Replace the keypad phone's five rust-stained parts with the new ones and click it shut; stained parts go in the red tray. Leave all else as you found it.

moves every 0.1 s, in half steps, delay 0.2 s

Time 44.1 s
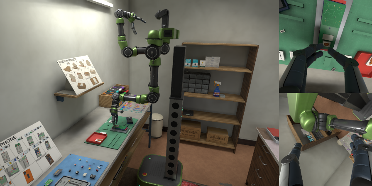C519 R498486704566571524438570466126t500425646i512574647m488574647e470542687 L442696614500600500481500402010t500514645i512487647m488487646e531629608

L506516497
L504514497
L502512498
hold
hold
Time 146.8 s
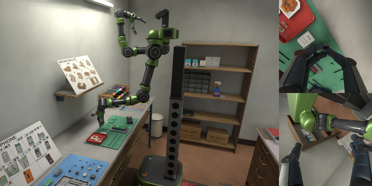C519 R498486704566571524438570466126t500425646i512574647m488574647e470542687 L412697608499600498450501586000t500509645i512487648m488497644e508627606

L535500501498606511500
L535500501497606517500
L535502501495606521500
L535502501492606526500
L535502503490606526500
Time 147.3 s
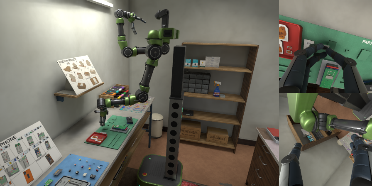C519 R498486704566571524438570466126t500425646i512574647m488574647e470542687 L418696609490600499521503598000t500509645i512487648m488497644e506627605

L537502502486606527500
L535502503482606527500
L535502501478606526500
L535502501475604522500
L535502501474604516500
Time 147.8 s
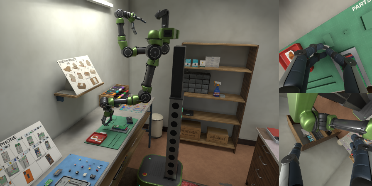C519 R498486704566571524438570466126t500425646i512574647m488574647e470542687 L424696610474597503575518563000t500509645i512487648m488497644e512628606

L533502501473602510500
L531502501470602505500
L533502501471602498500
L533500501470602493500
L531500501472604486500
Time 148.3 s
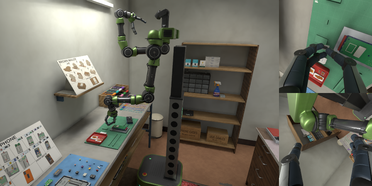C519 R498486704566571524438570466126t500425646i512574647m488574647e470542687 L430697610468594508593533487000t500509645i512487648m488497644e519629608

L531500501473604480500
L529502502476604475500
L529502502480604473500
L529500502483604472500
L531500501485604472500
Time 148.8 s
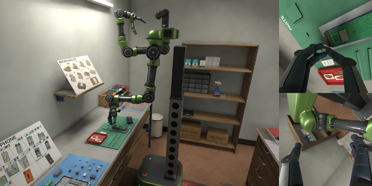C519 R498486704566571524438570466126t500425646i512574647m488574647e470542687 L436696611485599508562516423000t500509645i512487648m488497644e522629609

L528502500488598474500
L526502500492588475500
L520504499495570481500
L514506498498548486500
L510508498499528492500
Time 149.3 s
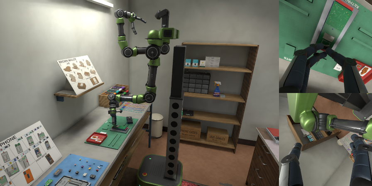C519 R498486704566571524438570466126t500425646i512574647m488574647e470542687 L442696612506600503506502400000t500509645i512487648m488497644e524629610

hold
L504506497
hold
hold
hold
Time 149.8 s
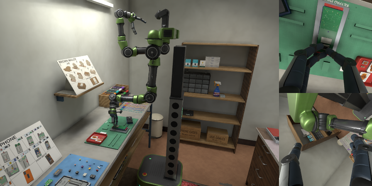C519 R498486704566571524438570466126t500425646i512574647m488574647e470542687 L443697612513599499484501401000t500509645i512487648m488497644e525629609

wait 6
L500502498502502498500
hold
L500504498500500498500
hold
L501504496
L501506496
